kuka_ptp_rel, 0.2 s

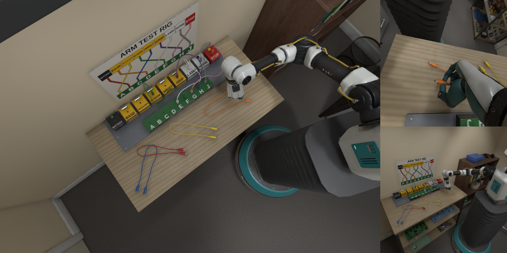R joints 4 60 106 82 -104 -66, 312 -444 70, -23 -32 -92, 0 94 -33, 2, tips 18 35 106, 19 58 108, 7 45 63, -10 43 56, -22 42 51. Torso joints 312. Base. Camera 667 -137 1096, -6 -18 -98, -96 29 1

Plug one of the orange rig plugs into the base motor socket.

PTP_REL {A1 2.58, A2 -2.51, A3 5.87, A4 -12.23, A5 -1.35, A6 -1.75}
GRIP(0.0)
SET_thumb({thumb_x 0.0, thumb_y 1.9, thumb_z -1.1})
SET_index({index_x 0.2, index_y -1.4, index_z -1.0})
